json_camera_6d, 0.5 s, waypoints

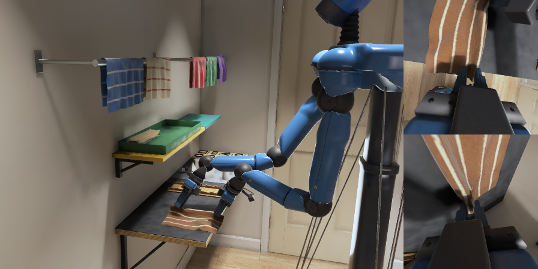R -103 315 1611, -56 83 -7, -23 -24 -94, 20. L 72 330 1549, -44 79 43, 27 -34 90, 21. Base. Camera 1468, 2 -98 -22
{"right": {"position": [-0.103, 0.315, 1.611], "rotation": [0.795, 0.512, -0.324, -0.230, -0.239, -0.943], "gripper": 0.020}, "left": {"position": [0.072, 0.330, 1.549], "rotation": [-0.860, -0.506, 0.061, 0.266, -0.343, 0.901], "gripper": 0.021}, "base": [0.000, 0.000, 0.000]}

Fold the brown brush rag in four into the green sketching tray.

{"right": {"position": [-0.083, 0.298, 1.610], "rotation": [0.782, 0.502, -0.369, -0.267, -0.265, -0.927], "gripper": 0.024}, "left": {"position": [0.080, 0.319, 1.533], "rotation": [-0.844, -0.522, 0.120, 0.319, -0.308, 0.896], "gripper": 0.024}, "base": [0.000, 0.000, 0.000]}
